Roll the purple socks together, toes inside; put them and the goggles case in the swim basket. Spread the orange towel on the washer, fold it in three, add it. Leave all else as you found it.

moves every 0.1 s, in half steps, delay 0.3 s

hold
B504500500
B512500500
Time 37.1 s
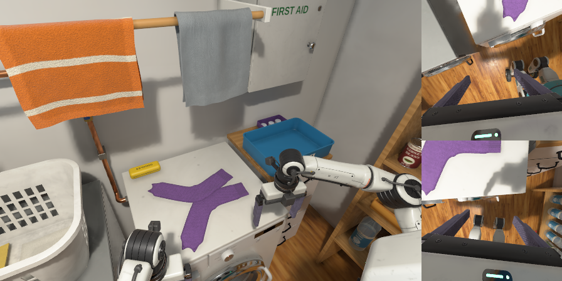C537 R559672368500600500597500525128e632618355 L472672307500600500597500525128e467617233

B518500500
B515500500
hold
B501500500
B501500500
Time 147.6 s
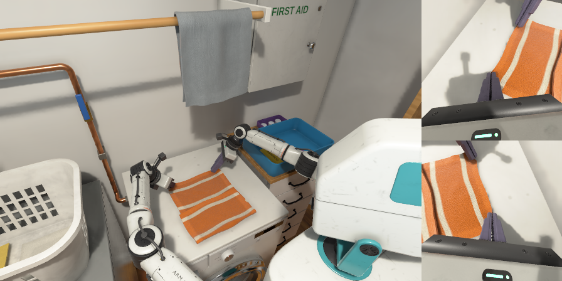C537 R505699454452588498495500600003e595644409 L458699430526582550589500454002e464639325

R533432444505496497500 L525432441488524512500e479442468
R536432441505494497500e558470519 L528432438490526515500e481438469
R539436433507488493500 L531434430492526515500
R544436426509482491500 L537436421494528515500
R549442417512478490500 L540444411498528516500
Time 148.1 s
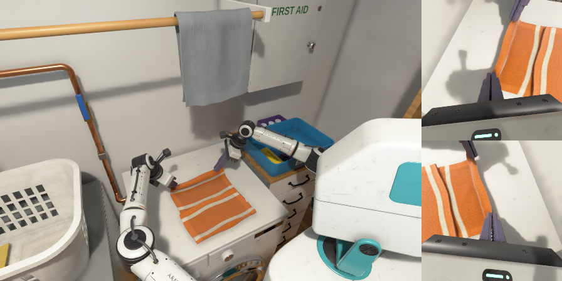C537 R509688446454589500494497600003e606643413 L463689421526587542582503442002e460632320

R554458413514476490500 L543458407500526516500e473466427
R555480407515474492500 L544480402501524518500e474472417
R557502406517476493500 L546500400505524519500
R554522411521478495500 L543522405507522519500
R549538421523480497500 L538536415509520518500
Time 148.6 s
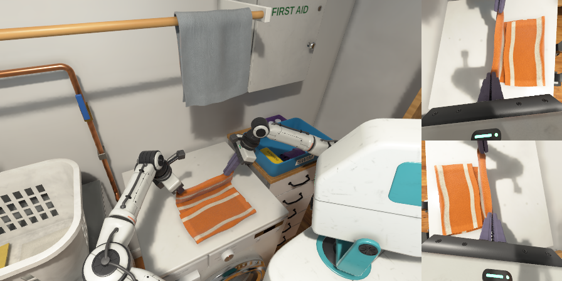C537 R520674424458591502476486596003e619636416 L474675400522591535565513425002e452621304

R545550430522484499500 L532548424511518518500
R540554439520488501500 L527552433513514518500
R534552451520492501500e524512500 L521552445514508516500
R528546462518496503500 L515546456512504512500
R519528479512498502500 L506528473507502507500
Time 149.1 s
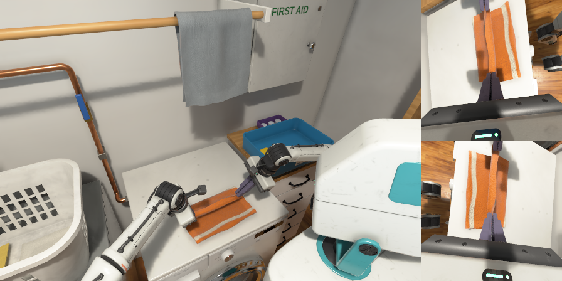C537 R532683401457589513460468586003e630639416 L486683377515590542547531417002e446623282

hold
L492502497
hold
hold
R508502503501500496540 L492500497500498502540
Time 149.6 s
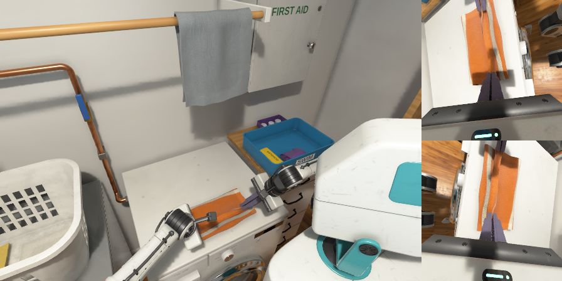C537 R536690394453586520458459581003e633642415 L490690370511587549542540419002e446627272

R508500499499500496540 L495500495498500502540
R511498496499502496540 L498498490496500501540
R512496488495502495540 L503496482492500499539
R517494468489500492535 L515494468486500496500e501486496
R523488453483500489500 L523488453481500493500e503482496
R525472453479502491500 L524472451481500491500
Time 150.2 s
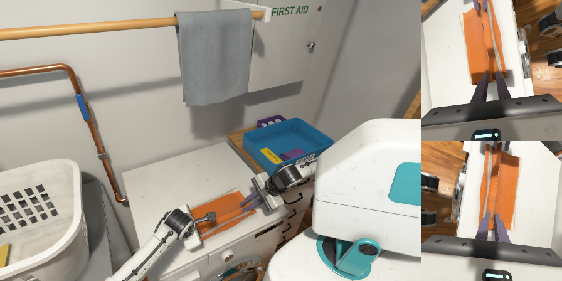C537 R537690394455587518458461582025e633642415 L490690369511587547542539418033e446627271

R522462465479510493500 L519456456481500491500
R509470491480530499500 L504458464
R498486514481552505500 L490468472496498499500
R494498527480564509500 L484474473
R493500531482566511500 L484474473500500502500
